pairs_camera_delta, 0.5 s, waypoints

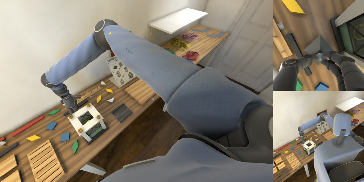R -482 153 920, 0 63 77, 33 73 -60, 14, tips 0 -17 176, 15 20 177, -15 18 178. Base. Camera 891, 0 -64 -77

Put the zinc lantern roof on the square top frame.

position x=+8 y=-101 z=-132 rotation rx=-0.8 ry=+5.9 rz=+6.4 grip=-14 thumb thumb_x=+0 thumb_y=+11 thumb_z=-4 index index_x=+0 index_y=-8 index_z=-3 middle middle_x=+0 middle_y=-9 middle_z=-3 | base forward=+0 left=+0 turn_left=+0.0
